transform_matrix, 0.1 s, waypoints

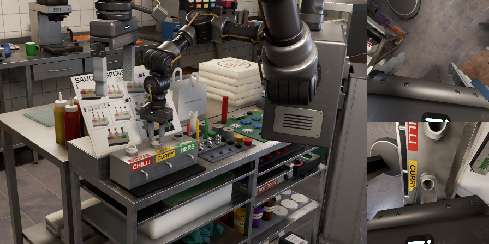R 540 -140 136, 0 0 -100, 99 -16 0, 30. L 387 501 523, 0 0 -100, 0 100 0, 110. Base. Camera 23 1252 746, 27 -90 -34, -95 -30 3
right matrix: 0.160 0.987 0.003 0.540 0.987 -0.160 -0.004 -0.140 -0.003 0.003 -1.000 0.136; gripper: 0.030
left matrix: -1.000 0.000 0.000 0.387 0.000 1.000 0.000 0.501 0.000 0.000 -1.000 0.523; gripper: 0.110
base: 0.000 0.000 0.000

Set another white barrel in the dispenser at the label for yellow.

right matrix: 0.149 0.989 0.005 0.540 0.989 -0.149 0.000 -0.140 0.001 0.005 -1.000 0.136; gripper: 0.043
left matrix: -1.000 0.001 0.000 0.387 0.001 1.000 0.000 0.501 0.000 0.000 -1.000 0.522
base: 0.000 0.000 -0.001
